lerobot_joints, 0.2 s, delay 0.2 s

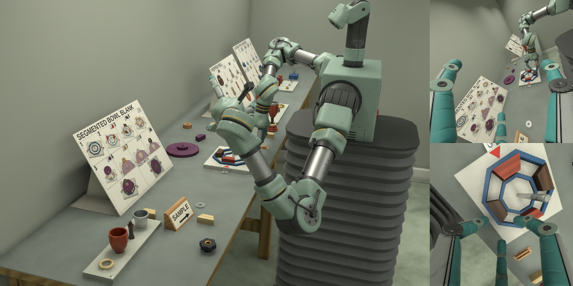R joints 100 39 -121 136 -138 81 -40, 383 -165 77, 19 2 -98, 48 -87 7, 51, tips 0 -34 147, 29 16 147, -29 18 147. L joints 8 53 44 117 -78 98 -153, 347 336 394, 40 -92 -7, -92 -39 -5, 142, tips 0 82 147, 71 -41 147, -71 -41 147. Torso joints 363. Base. Camera -27 1539 778, 30 -88 -37, -95 -32 1
{"right_j1.pos": 99.8, "right_j2.pos": 39.4, "right_j3.pos": -120.8, "right_j4.pos": 136.1, "right_j5.pos": -137.9, "right_j6.pos": 80.6, "right_j7.pos": -40.5, "right_grip.pos": 36, "right_thumb_x.pos": 0.0, "right_thumb_y.pos": -33.6, "right_thumb_z.pos": 147.1, "right_index_x.pos": 28.7, "right_index_y.pos": 16.3, "right_index_z.pos": 146.6, "right_middle_x.pos": -29.4, "right_middle_y.pos": 17.8, "right_middle_z.pos": 146.7, "left_j1.pos": 7.8, "left_j2.pos": 52.5, "left_j3.pos": 43.5, "left_j4.pos": 117.0, "left_j5.pos": -78.3, "left_j6.pos": 98.2, "left_j7.pos": -153.4, "left_grip.pos": 100, "left_thumb_x.pos": 0.0, "left_thumb_y.pos": 82.0, "left_thumb_z.pos": 146.6, "left_index_x.pos": 71.1, "left_index_y.pos": -41.0, "left_index_z.pos": 146.5, "left_middle_x.pos": -71.1, "left_middle_y.pos": -41.0, "left_middle_z.pos": 146.5, "t1.pos": 362.6, "forward.pos": 0.0, "left.pos": 0.0, "turn_left.pos": 0.0}

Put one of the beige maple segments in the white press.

{"right_j1.pos": 103.6, "right_j2.pos": 55.5, "right_j3.pos": -121.6, "right_j4.pos": 135.2, "right_j5.pos": -133.6, "right_j6.pos": 85.6, "right_j7.pos": -35.7, "right_grip.pos": 35, "right_thumb_x.pos": 0.0, "right_thumb_y.pos": -33.4, "right_thumb_z.pos": 147.1, "right_index_x.pos": 27.6, "right_index_y.pos": 16.2, "right_index_z.pos": 146.6, "right_middle_x.pos": -28.4, "right_middle_y.pos": 16.1, "right_middle_z.pos": 146.7, "left_j1.pos": 7.8, "left_j2.pos": 52.5, "left_j3.pos": 43.5, "left_j4.pos": 116.9, "left_j5.pos": -78.3, "left_j6.pos": 98.2, "left_j7.pos": -153.5, "left_grip.pos": 100, "left_thumb_x.pos": 0.0, "left_thumb_y.pos": 82.0, "left_thumb_z.pos": 146.6, "left_index_x.pos": 71.1, "left_index_y.pos": -41.1, "left_index_z.pos": 146.5, "left_middle_x.pos": -71.1, "left_middle_y.pos": -41.0, "left_middle_z.pos": 146.5, "t1.pos": 362.6, "forward.pos": 0.0, "left.pos": 0.0, "turn_left.pos": 0.0}
